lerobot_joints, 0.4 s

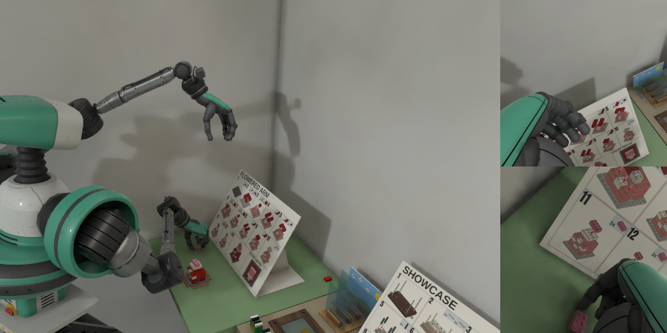R joints 42 1 -44 73 -11 -89 76, 578 -48 15, 2 1 -100, 80 -60 1, 16, tips 15 25 124, 15 68 125, 6 43 74, -10 40 66, -22 39 60. L joints 125 -11 -81 36 111 -79 26, 509 -197 500, -27 -22 -94, -82 57 10, 45, tips 15 -17 124, 21 -77 125, 4 -77 125, -13 -77 122, -28 -80 109. Torso joints 267. Base. Camera -427 -862 878, 79 47 -38, 52 -85 3
{"right_j1.pos": 41.6, "right_j2.pos": 1.3, "right_j3.pos": -43.5, "right_j4.pos": 73.2, "right_j5.pos": -11.3, "right_j6.pos": -89.3, "right_j7.pos": 75.5, "right_grip.pos": 17, "right_thumb_x.pos": 15.1, "right_thumb_y.pos": 24.8, "right_thumb_z.pos": 124.2, "right_index_x.pos": 15.0, "right_index_y.pos": 68.4, "right_index_z.pos": 125.4, "right_middle_x.pos": 6.2, "right_middle_y.pos": 43.5, "right_middle_z.pos": 74.4, "right_ring_x.pos": -9.9, "right_ring_y.pos": 40.0, "right_ring_z.pos": 66.3, "right_little_x.pos": -21.5, "right_little_y.pos": 39.2, "right_little_z.pos": 59.6, "left_j1.pos": 124.7, "left_j2.pos": -11.3, "left_j3.pos": -81.3, "left_j4.pos": 35.6, "left_j5.pos": 111.4, "left_j6.pos": -78.6, "left_j7.pos": 26.0, "left_grip.pos": 47, "left_thumb_x.pos": 15.2, "left_thumb_y.pos": -17.1, "left_thumb_z.pos": 124.3, "left_index_x.pos": 20.8, "left_index_y.pos": -77.1, "left_index_z.pos": 124.9, "left_middle_x.pos": 3.7, "left_middle_y.pos": -76.8, "left_middle_z.pos": 125.0, "left_ring_x.pos": -12.9, "left_ring_y.pos": -77.4, "left_ring_z.pos": 121.7, "left_little_x.pos": -27.9, "left_little_y.pos": -79.6, "left_little_z.pos": 109.4, "t1.pos": 267.5, "forward.pos": 0.0, "left.pos": 0.0, "turn_left.pos": 0.0}

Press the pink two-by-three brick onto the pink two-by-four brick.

{"right_j1.pos": 41.6, "right_j2.pos": 1.1, "right_j3.pos": -43.5, "right_j4.pos": 72.7, "right_j5.pos": -11.2, "right_j6.pos": -89.0, "right_j7.pos": 75.5, "right_grip.pos": 6, "right_thumb_x.pos": 15.2, "right_thumb_y.pos": 29.9, "right_thumb_z.pos": 124.3, "right_index_x.pos": 15.3, "right_index_y.pos": 61.0, "right_index_z.pos": 125.7, "right_middle_x.pos": 6.1, "right_middle_y.pos": 43.4, "right_middle_z.pos": 74.6, "right_ring_x.pos": -9.9, "right_ring_y.pos": 40.0, "right_ring_z.pos": 66.6, "right_little_x.pos": -21.2, "right_little_y.pos": 38.9, "right_little_z.pos": 59.7, "left_j1.pos": 124.7, "left_j2.pos": -11.4, "left_j3.pos": -81.3, "left_j4.pos": 35.4, "left_j5.pos": 111.4, "left_j6.pos": -78.7, "left_j7.pos": 25.9, "left_grip.pos": 47, "left_thumb_x.pos": 15.1, "left_thumb_y.pos": -17.2, "left_thumb_z.pos": 124.3, "left_index_x.pos": 20.8, "left_index_y.pos": -77.6, "left_index_z.pos": 124.8, "left_middle_x.pos": 3.7, "left_middle_y.pos": -76.7, "left_middle_z.pos": 124.9, "left_ring_x.pos": -12.9, "left_ring_y.pos": -77.4, "left_ring_z.pos": 121.6, "left_little_x.pos": -28.0, "left_little_y.pos": -79.3, "left_little_z.pos": 109.3, "t1.pos": 267.4, "forward.pos": 0.2, "left.pos": 0.1, "turn_left.pos": 0.0}
